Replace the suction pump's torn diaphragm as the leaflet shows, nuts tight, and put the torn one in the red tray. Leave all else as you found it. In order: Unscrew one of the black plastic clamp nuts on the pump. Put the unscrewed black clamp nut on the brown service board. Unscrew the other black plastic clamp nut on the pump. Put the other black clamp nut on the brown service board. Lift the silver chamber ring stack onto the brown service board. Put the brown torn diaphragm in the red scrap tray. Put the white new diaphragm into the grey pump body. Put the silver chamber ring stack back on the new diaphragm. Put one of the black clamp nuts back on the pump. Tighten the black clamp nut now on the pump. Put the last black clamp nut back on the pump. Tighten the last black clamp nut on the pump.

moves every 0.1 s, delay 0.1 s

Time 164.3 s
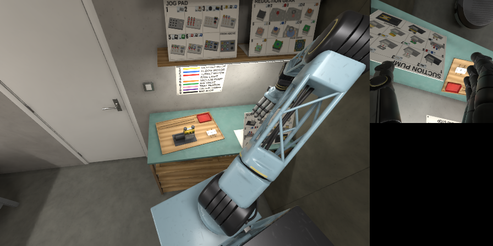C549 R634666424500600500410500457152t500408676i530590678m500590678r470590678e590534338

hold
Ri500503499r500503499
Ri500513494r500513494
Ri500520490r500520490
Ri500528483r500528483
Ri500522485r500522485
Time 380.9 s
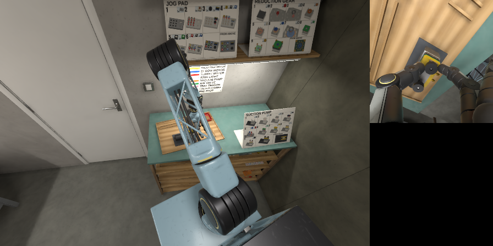C549 R514722437500600500569500427026t500474676i530620661m500524678r470623659e483560375

R500500500500507500500t500505498m500493497
R500500500500512500500t500512495i500501499m500483493r500498501
R500500500500519500500t500519493i500497503m500473488r500495505
R500500500500525500500t500519492i500494505m500472487r500492507
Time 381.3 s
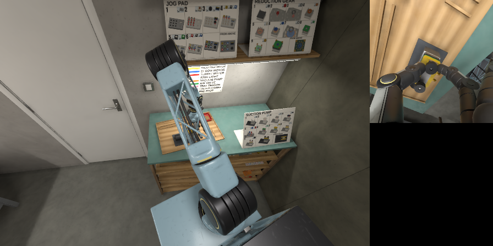C549 R514722437500600500564500423022t500476676i530620661m500521678r470623659e482561374

R500499500500527500500i500493505m500472488r500493506
R500499500500527500500i500493505r500492506
R501499500500527500500t500518493i500494504
R500499500500527500500i500493504
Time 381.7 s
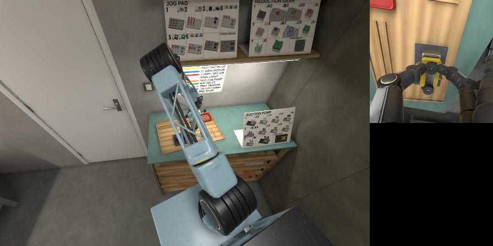C549 R514722437500600500534500406020t500478675i530613667m500520677r470614666e477563374

R500499500501527500500
R500499500501527500500i500494504e485509496
R500499500500528500500i500493503
R500499500500522500500
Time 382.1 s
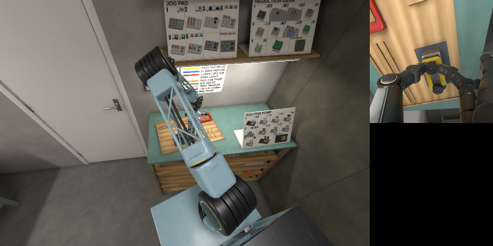C549 R514722437500600500497500400020t500478675i530605671m500520678r470609670e472566372

R500499500500511500500
Ri500495502r500499501
hold
hold
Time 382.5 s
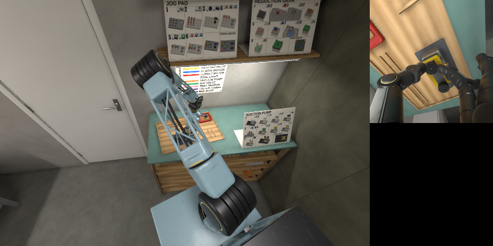C549 R514722437500600500474500404020t500478675i530598674m500520678r470608670e469568372

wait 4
Rt500509497m500485495
R501498500500500500500t500501500m500499500
R501498499500498500500t500499500m500501500
R500499499500494500500
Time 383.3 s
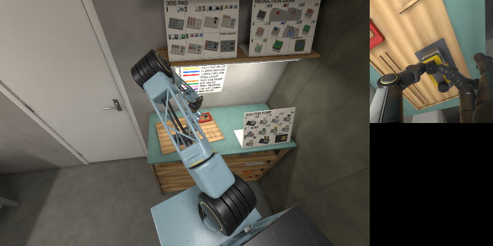C549 R515721437500600500475500403022t500477676i530595676m500522678r470608671e469568372

R500500499500479500500t500499499m500500499
R500500500500464500500
R500499500500454500500t500496500i500502499m500505500r500501499
R500499500500452500500t500494500i500515492m500506500r500509494
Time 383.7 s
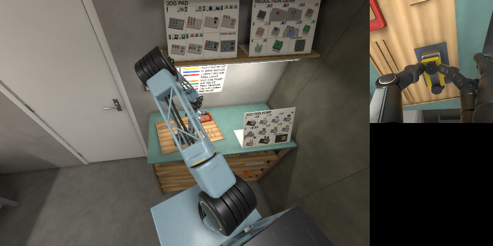C549 R515721437500600500509500400026t500474675i530595676m500523678r470608671e472566373

R500500500500452500500t500494500i500517491m500506500r500513490
R500500500500456500500t500497500i500516490m500502500
R500500500500471501500i500515490r500509492
R500499500500488501500t500501500i500513491r500506495
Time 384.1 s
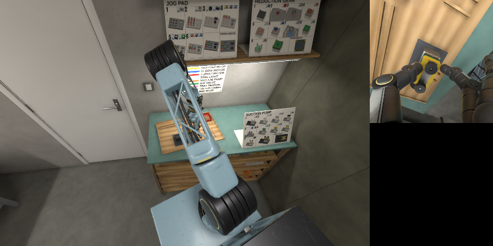C549 R515721437501600500562500422037t500469676i530610668m500529678r470618663e481561374

R500499500i500509493
Ri500504496r500502498
Ri500503497
Ri500505496
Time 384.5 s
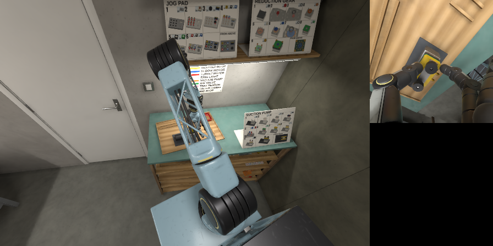C549 R514721437500600500570500429035t500470676i530621660m500528678r470624658e484560375

Rr500501499
R500501500i500503497
hold
hold
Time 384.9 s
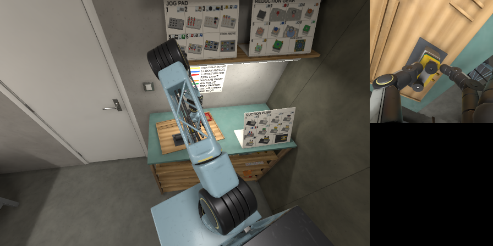C549 R514721437500600500570500429035t500470676i530625657m500528678r470624657e484560375

hold
Rt500501500m500499500
R500500500500501500500t500504500m500496500
R500500500500502500500m500496500
Rt500504500m500496500
R500500499500502500500t500504500m500496500
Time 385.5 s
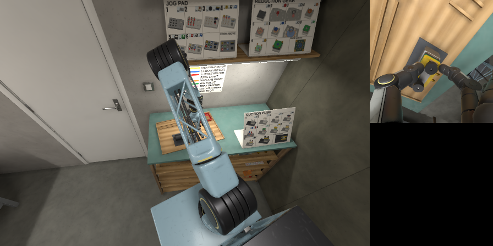C549 R514721437500600500569500428030t500472676i530625657m500526678r470625657e483560375

R501500499500503500500t500504500m500496500
R501500500500505500500t500501500m500496500
R500500500500508500500t500499500m500499500
R500500500500515500500t500507498i500497502m500490497r500497502
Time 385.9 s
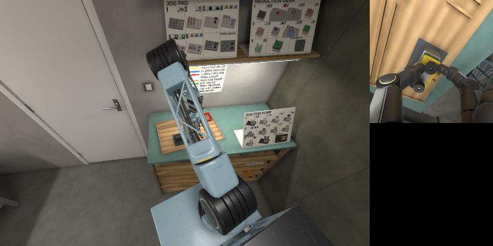C549 R515721437500600500565500424024t500475676i530625657m500522678r470625657e483560375

R500500500500522500500t500514495i500493506m500480492r500493506
R500500500500527500500t500520493i500493506m500472488r500492506
R500499500500527499500t500518493i500492506m500474488r500492506
R500499500500527499500t500519493i500492506m500473488r500492506
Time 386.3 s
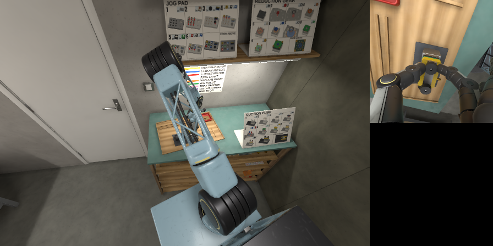C549 R515722437500600500543500410020t500477675i530619661m500520677r470619661e479562374

R500499500500527500500i500492506r500492505
R501499500500528500500t500518493i500492505r500492505
R500499500500528500500i500492505r500492505
R500499500500527500500i500492505r500493504
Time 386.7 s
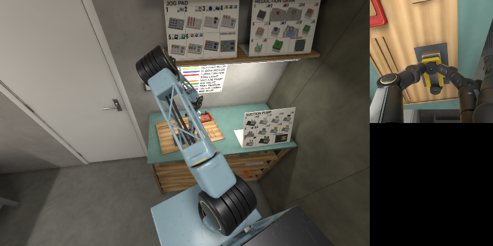C549 R514722437500600500502500400020t500477675i530608669m500520677r470608668e473565373

R500499500500525500500i500492505m500472488r500493504
R501499500500517500500i500492504r500493504
hold
Ri500496502r500494503
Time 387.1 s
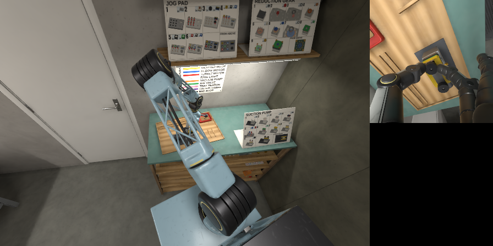C549 R514722437500600500474500404020t500477675i530599675m500520678r470600673e470568372

Ri500497501
hold
Rt500509497i500499500m500485495r500500501
Rt500501500i500502499m500499500r500502499
Rt500499500m500501500
hold
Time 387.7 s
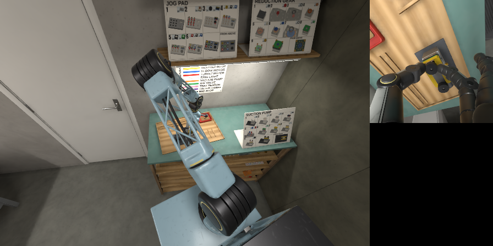C549 R515722437500600500474500403021t500477676i530595676m500521678r470596676e470568372

Rt500499499m500500499
Rm500500499
Rt500495500i500502499m500504500r500502499
Rt500490500i500513493m500509500r500513493
Rt500487500i500520488m500512500r500520488
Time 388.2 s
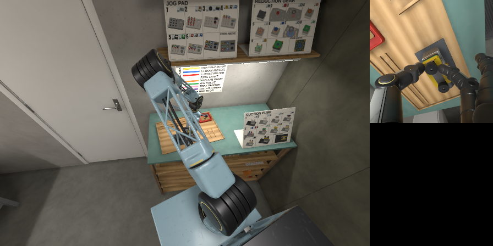C549 R515721437500600500473500404029t500473675i530598675m500525678r470598674e469568372

Rt500491500i500519488r500519488
Ri500515489m500505500r500514490
Ri500509493r500509493
R500495500i500506495
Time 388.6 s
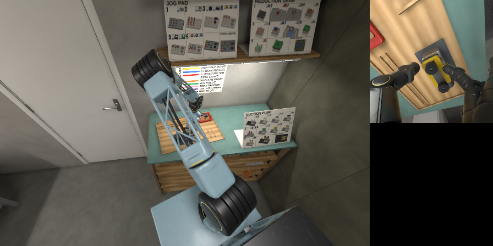C549 R515721437500600500473500404049t500463675i530618662m500535678r470619662e469568372

R500484500r500503497e496492492
R500469497i500502498
R501456493
R505452482
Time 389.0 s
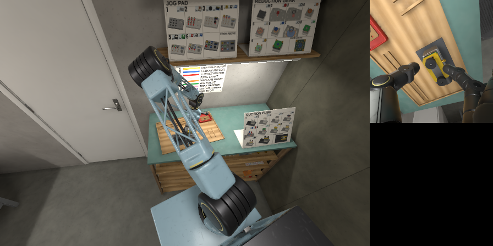C549 R515713436500600500473500404049t500463675i530624657m500535678r470624657e469564369

R510458468
R513467456
R515475450
R513482455
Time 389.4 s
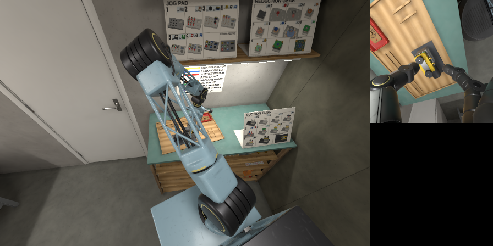C549 R519697423500600501473501404049t500463675i530624657m500535678r470624657e470549357

R510488465
R506493479
R502497490
hold
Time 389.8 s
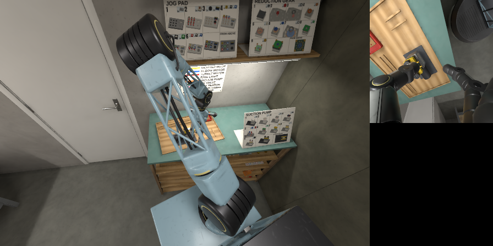C549 R522692411500600501473501404049t500463675i530624657m500535678r470624657e474539349

hold
hold
hold
hold
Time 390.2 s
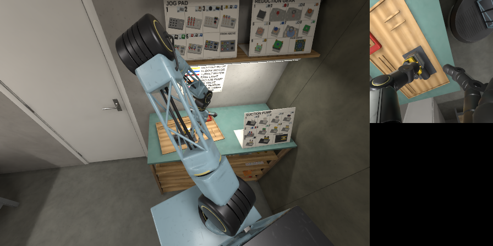C549 R522693410500600500473500404049t500463675i530624657m500535678r470624657e474539349

hold
hold
hold
hold
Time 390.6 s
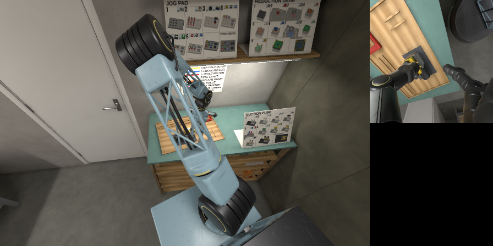C549 R522693410500600500473500404049t500463675i530624657m500535678r470624657e473539349

hold
hold
hold
hold
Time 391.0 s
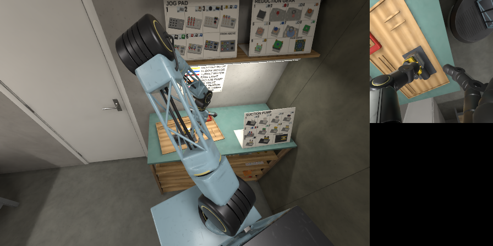C549 R522693410500600500473500404049t500463675i530624657m500535678r470624657e473539349

done
